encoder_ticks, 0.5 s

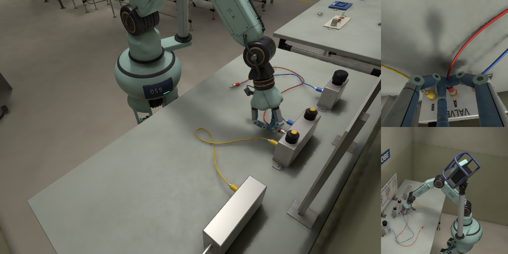R joints -22 37 94 -16 22 -27, 570 220 889, 35 8 -93, 42 88 23, 0, tips 0 2 131, 7 9 132, -10 -1 132. Torso joints 269. Camera 941 -205 1430, -66 26 -71, 42 90 -6
1801,2464,3113,1864,2300,1736,0,0,2,131,7,9,132,-10,-1,132,269

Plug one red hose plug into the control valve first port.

1799,2471,3118,1813,2255,1823,1,0,13,122,-8,-5,118,6,-4,119,269
